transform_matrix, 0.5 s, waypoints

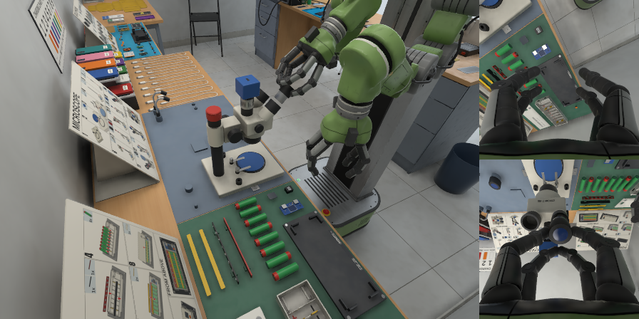R 525 123 301, 73 1 -68, 0 100 1, 29, tips 18 -20 146, 18 25 146, -18 3 146, -18 -6 145. L 527 344 200, -1 0 -100, -86 50 1, 59, tips 18 38 147, 18 -37 147, -18 -38 147, -18 38 147. Base. Camera 892 616 614, -31 -65 -70, -90 43 0
right matrix: -0.684 -0.001 0.730 0.525 0.007 1.000 0.007 0.123 -0.730 0.010 -0.684 0.301; gripper: 0.029; thumb: 0.018 -0.020 0.146; index: 0.018 0.025 0.146; middle: -0.018 0.003 0.146; ring: -0.018 -0.006 0.145
left matrix: -0.502 -0.865 -0.005 0.527 -0.865 0.502 0.003 0.344 0.000 0.006 -1.000 0.200; gripper: 0.059; thumb: 0.018 0.038 0.147; index: 0.018 -0.037 0.147; middle: -0.018 -0.038 0.147; ring: -0.018 0.038 0.147
base: 0.000 0.000 0.000

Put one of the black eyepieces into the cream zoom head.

right matrix: -0.676 -0.002 0.737 0.535 0.008 1.000 0.009 0.124 -0.737 0.012 -0.676 0.292; gripper: 0.014; thumb: 0.018 0.006 0.134; index: 0.018 -0.014 0.126; middle: -0.018 -0.032 0.120; ring: -0.018 0.029 0.120
left index: 0.018 -0.038 0.147
